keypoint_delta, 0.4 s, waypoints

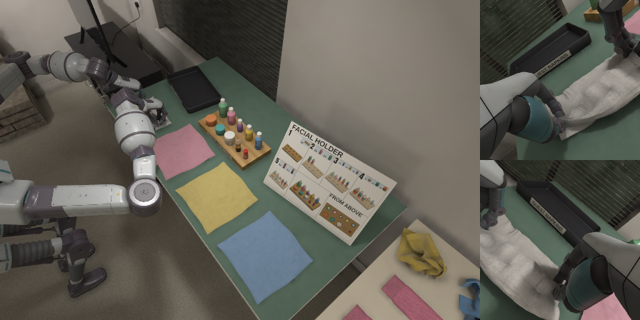R -420 1012 1012, 0 100 0, 68 1 73, 0, tips 22 53 150, 29 72 154, 6 68 153. L -556 1023 1167, -2 100 -1, -89 -2 -46, 0, tips 23 -64 150, 30 -83 154, 6 -58 151. Base. Camera 1054, -1 80 60, 100 1 0

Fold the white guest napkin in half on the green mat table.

R454479469516500511516497511t502519492i500483493m501493496 L477495483514500511514497511t501483492i499515496m500503498 B500500500
